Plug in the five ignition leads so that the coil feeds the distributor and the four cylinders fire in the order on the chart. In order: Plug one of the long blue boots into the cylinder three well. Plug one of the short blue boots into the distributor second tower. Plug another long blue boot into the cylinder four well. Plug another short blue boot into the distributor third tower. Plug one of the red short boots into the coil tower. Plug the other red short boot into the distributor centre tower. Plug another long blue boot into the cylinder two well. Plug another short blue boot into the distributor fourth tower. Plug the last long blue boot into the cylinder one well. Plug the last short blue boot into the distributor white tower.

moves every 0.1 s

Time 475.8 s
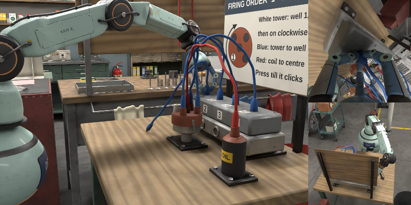C512 R548547524522584450535445424014t500490642i515509643m485509644e469483499

R501510499
R501507499
R501504499
R501501499501500501500
R501499500
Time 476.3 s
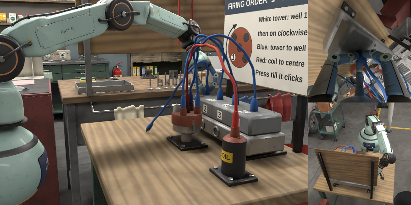C512 R548547523521584450536446424014t500489642i515508643m485508644e469482499

R501499500
R500499500
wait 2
R500501500t500510495i484492491m517492491
Rt500501500i499500500m501500500
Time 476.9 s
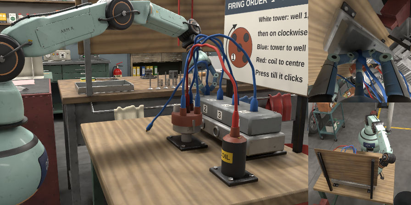C512 R548546523521584451536446424015t500488643i515507644m484507644e469482499

Rt500498500i502501500m498501500
R500500501t500496500i503502500m497502500
R500496501t500487501i509506500m491506500
R499490503t500477502i518511501m482512501
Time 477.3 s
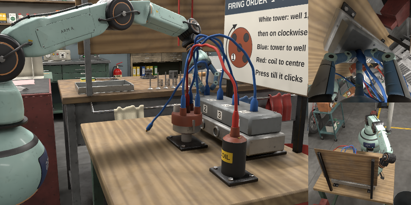C512 R548545524521584451536446424031t500478644i521511644m478511645e469482499

R496481508t500480503i514509502m485510502
R491474512500500501500m491506501
R478475512504499503500
R462480511507499504500t500498500
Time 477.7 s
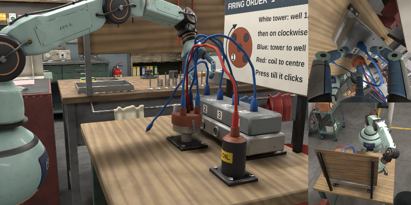C512 R541535529520587454538450422060t500462647i533519646m466519646e466477500

R447485509510499506500i501501500
R440492507513498508500t500499500
R437494506514498508500
R438495503514498508500
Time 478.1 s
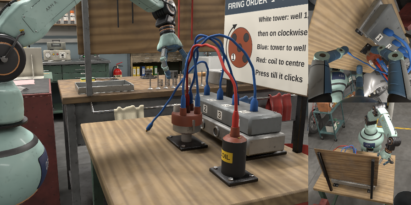C512 R519532532513594469544466417062t500461646i534519646m466519646e452451491

R440501493517498510500
R447509479520498512500
R468520462519497511500
R489528450518497510500
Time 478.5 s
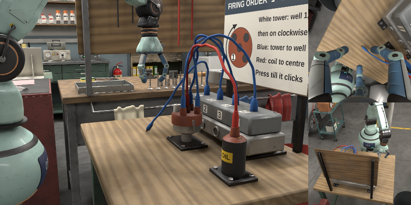C512 R497536524501600494550495414062t500461646i534519646m466519646e441434475

R503534444516498509500
R508536447514498507500
R506538463509499504500
R502538481505499502500
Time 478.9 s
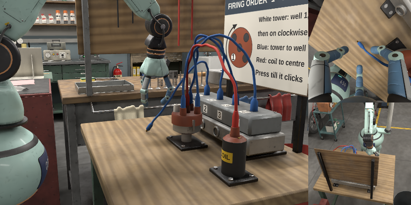C512 R498554503490598516552518417062t500461646i534519646m466519646e446433465

R499531496502499501500
R498523501
R498513502
hold
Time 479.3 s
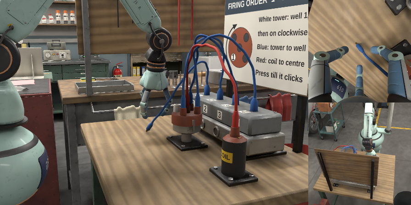C512 R498562503489598517553520417062t500461646i534519646m466519646e452437467

hold
hold
R498513502t500512500i490494500m510494500
R497526504
R497526505t500512500i490494500m510494500
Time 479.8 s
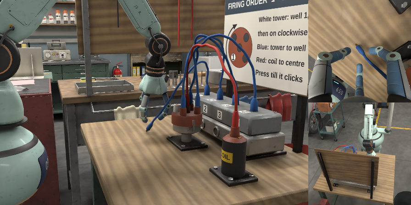C512 R497566504490598517553520417051t500467647i530517646m470517646e454440469

R498520504t500512500i490494500m510494500
R498513502t500512500i490494500m510494500
R498507501t500511500i490494500m510494500
R499503501t500505500i496498500m505498500
